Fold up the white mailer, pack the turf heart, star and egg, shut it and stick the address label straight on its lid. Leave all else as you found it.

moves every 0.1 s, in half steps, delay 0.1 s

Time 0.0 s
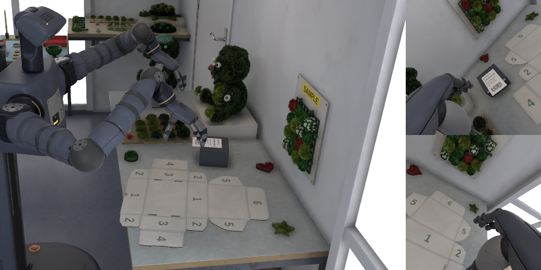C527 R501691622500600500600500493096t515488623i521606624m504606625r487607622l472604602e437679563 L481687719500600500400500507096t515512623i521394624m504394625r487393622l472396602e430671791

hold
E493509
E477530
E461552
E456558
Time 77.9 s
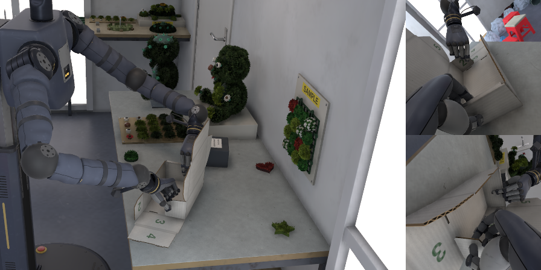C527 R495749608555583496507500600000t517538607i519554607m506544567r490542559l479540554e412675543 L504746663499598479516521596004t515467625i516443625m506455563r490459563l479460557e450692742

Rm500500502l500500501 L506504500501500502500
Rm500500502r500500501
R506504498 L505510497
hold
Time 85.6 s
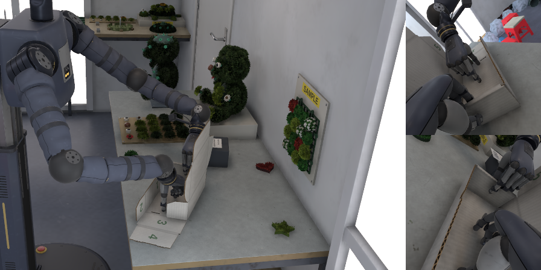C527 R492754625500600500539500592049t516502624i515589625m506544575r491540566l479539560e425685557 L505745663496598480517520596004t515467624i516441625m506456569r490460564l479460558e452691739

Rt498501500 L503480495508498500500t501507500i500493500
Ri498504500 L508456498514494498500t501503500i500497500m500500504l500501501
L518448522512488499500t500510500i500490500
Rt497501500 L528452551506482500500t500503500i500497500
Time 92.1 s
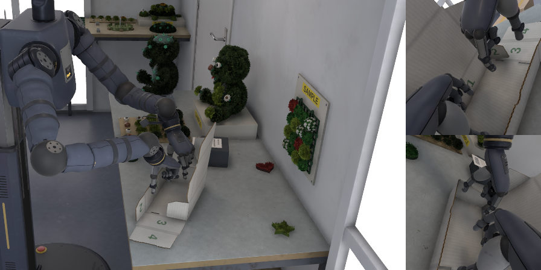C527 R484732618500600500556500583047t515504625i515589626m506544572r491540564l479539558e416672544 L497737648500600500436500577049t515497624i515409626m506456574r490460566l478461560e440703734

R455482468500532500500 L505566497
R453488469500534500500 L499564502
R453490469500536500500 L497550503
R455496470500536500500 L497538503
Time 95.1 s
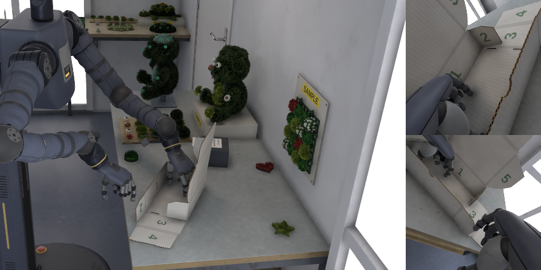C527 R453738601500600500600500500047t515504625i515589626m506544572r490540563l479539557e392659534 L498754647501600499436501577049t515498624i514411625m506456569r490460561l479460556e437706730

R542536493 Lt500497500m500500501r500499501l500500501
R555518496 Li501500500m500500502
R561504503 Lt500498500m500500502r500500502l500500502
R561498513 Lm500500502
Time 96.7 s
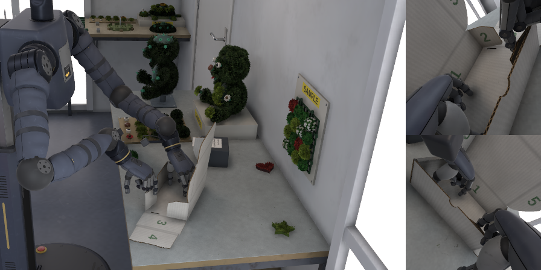C527 R469743620501600500600499500050t515503625i515593625m506544575r490540566l478539559e405688550 L498754647501600499436501577049t515498624i514411625m506456572r490460565l479460558e437706730

R535488435501488502500i501498501
R523486436500478500500i500499500
R510488442500468500500t500501499i500498498
R507492449502464499500t500501500i499499500m500500499
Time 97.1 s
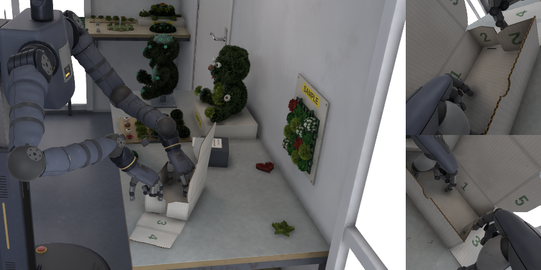C527 R474740607500600500599500512049t515503625i516591626m506544575r490540566l478539559e403676542 L498754647501600499436501577049t515498624i514411625m506456572r490460565l479460558e437706731

R509498454503464497500t500502500i500498500m500500498r500500499l501500499
R510502458503464497500t500502497i500497495m501500500r501500500l501500500
R513506462503464497500t500504492i500496492m500500501
R515508463503464497500t500503492i500497492m500500501r500500501
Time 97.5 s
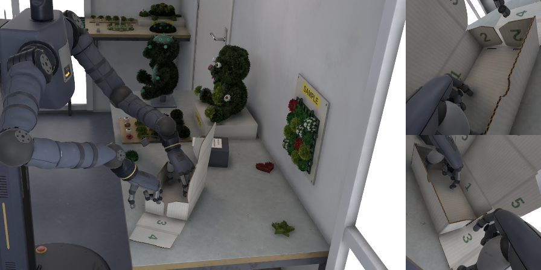C527 R475739597502600502592497539044t515506623i515586623m506544574r490540565l479539559e399662535 L498754647501600499436501577049t515498624i514411625m506456572r490460565l479460558e437706730

R513508464503466495500t500502493i500497492
R512506468503468495500t500503497i500499500
R513506470503470497500i500498500m500500499r500500499l500500499
R513508470503470497500t500504494i500497494m500499500r499500500l500500501
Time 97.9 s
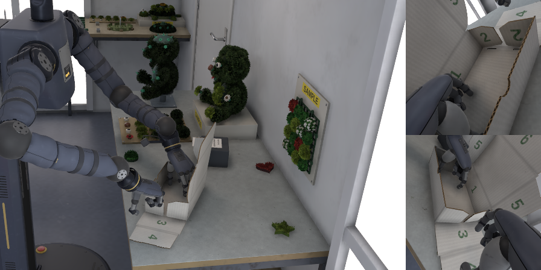C527 R477740590505600505579493561038t516510615i515584616m506544574r490540566l479539559e398656534 L498754647501600499436501577049t515498624i514411625m506456572r490460565l479460558e437706730

R512508468503470497500t500501499i500498498m500500499r500500499l500500499
R513510470503468497500t500499499i500500498m500500501r500500501l500500501
R513516472503466497500t500501498i499500500
R513522472503464497500t500501499i500498498m500500499r500500499l500500499e518522508
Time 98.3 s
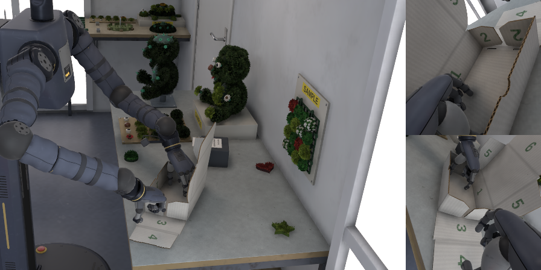C527 R479741583506599508563490577035t515512613i515581613m506544574r490540566l479539559e399656534 L498754647501600499436501577049t515498624i514411625m506456572r490460565l479460558e437706730

R513530472501462498500t501504494i501497495m500500499r500501500l501500500
R512536474500462500500t499501500i500499500r500500499l500500499
R510542477500464500500t499500499i500500498m500500501r500500501l500500501
R511534481500470500500t499500500i500499498r500499500l500500501
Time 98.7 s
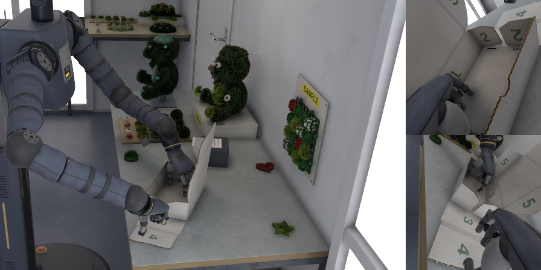C527 R480747577505599511539488591031t515515610i515579610m506544573r490540566l479539559e404663537 L498754647501600499436501577049t515498624i514411625m506456572r490460565l479460558e437706731

R508520490t500501499m500500499r500500499l500500499
Rt501500500i500501500m500500501r500501500l501500500
Rt501501499i500499499m500500499r500501499l500500499
Rt501501498i500500499m500500501r500500501l500500501
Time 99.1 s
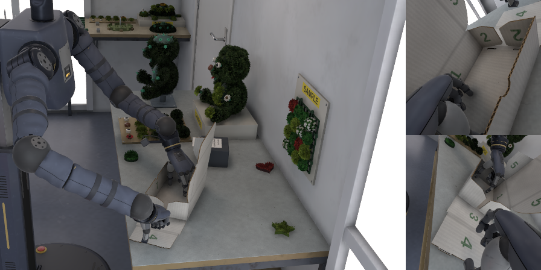C527 R481750576504599512530488595031t515515609i516578608m506543574r490540565l479539559e408668539 L498754647501600499436501577049t515498624i514411625m506456572r490460565l479460558e437706731

Ri500500499
hold
R506514498499498502500
R506528498
R506534500498498501500
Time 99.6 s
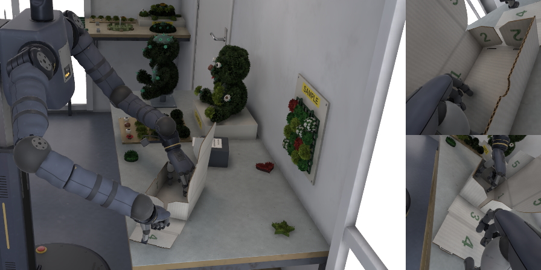C527 R481752576503599511529489595030t516516607i516578607m506544574r490540566l478539560e408668540 L498754647501600499436501577049t514498624i514411625m506456572r490460565l479460558e437706731

R506534500
R505528503
R505520503
R508512508
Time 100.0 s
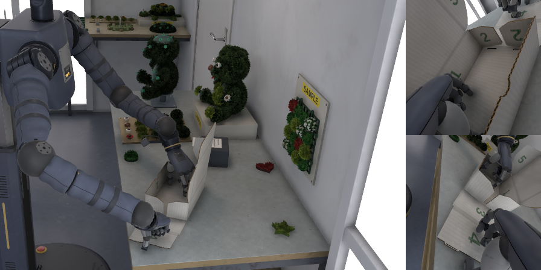C527 R481758576503599510528489595030t516516607i516578607m506544574r490540566l478539560e410672542 L498754647501600499436501577049t515498624i514411625m506456572r490460565l479460558e437706731

R508508516
R508502514
R506496507
R503498497t500502499
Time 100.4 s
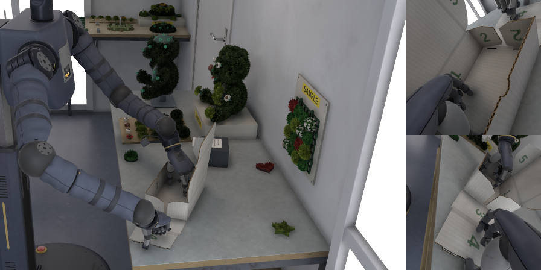C527 R482758578504599509529490595031t516515608i516578607m506544574r490540566l478539560e410672542 L498754647501600499436501577049t514498624i514411625m506456572r490460565l479460558e437706730

R501506489
R503510495
R507510511
R509500510502500501500t500499500
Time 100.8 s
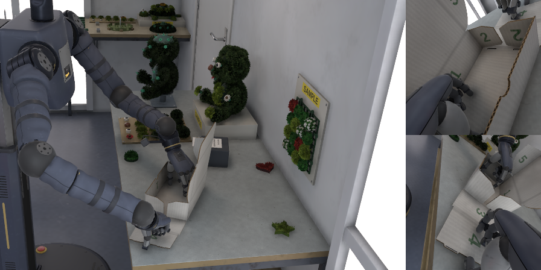C527 R481758577504599510528489595029t516516607i516578607m506544574r490540566l478539560e410673542 L498754647501600499436501577049t514498624i514411625m506456572r490460565l479460558e437706730

R506490509506500500500
R506482507510500497500t500501500
R506476507514500496500
R506472509517500495500
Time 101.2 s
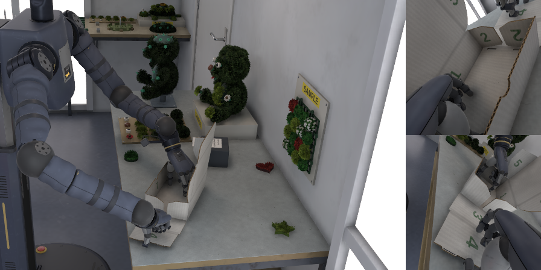C527 R482755578505599515529485595031t516514608i516578607m506544574r490540566l478539560e409672542 L498754647501600499436501577049t514498624i514412625m506456572r490460565l479460558e437706731

R507470511519500495500t499503498
R508470516521498494500
R510470522521498494500t499504498e498498499
R511472526520500497500
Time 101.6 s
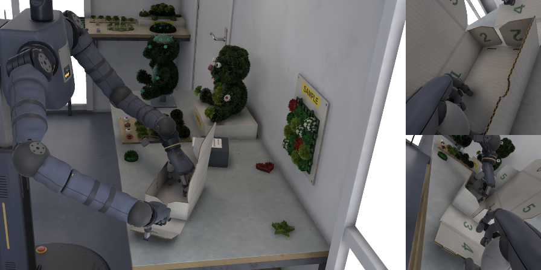C527 R482748580509596528527471592031t516515607i516578607m506544574r490540566l478539560e407672541 L498754647501600500436501577049t514498624i514411625m506456572r490460565l479460558e437706731

R512476530518500497500
R507498513
R501524487501498502500t499502499
R497540472495498503500
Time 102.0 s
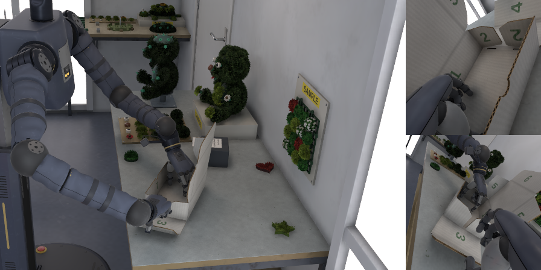C527 R483744582511593536527463589028t516517606i516578607m506544574r490540566l478539560e407671540 L498754647501600500436501577049t514498624i514411625m506456572r490460565l479460558e437706730

R496544470494500502500
R498544478494500501500
R501544487t501500500i500498500
R506532499502500501500t501501500m500500499l501500499
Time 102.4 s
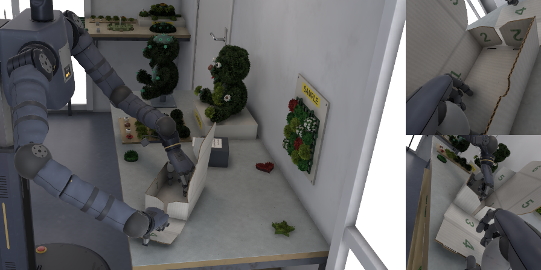C527 R481752577510594532527467590027t515519606i516578607m506544574r490540566l478539560e408674542 L498754647501600499436501577049t515498624i514411625m506456572r490460565l479460558e437706731

R510514508508500498500t501500500m500500499l501500500
R514502513510500498500t501504500i501495500m501500500
R512500515510500498500t500501500i500498500m500500501
R511500510508500498500t500508499i501492498m500500498r500500498l500500498
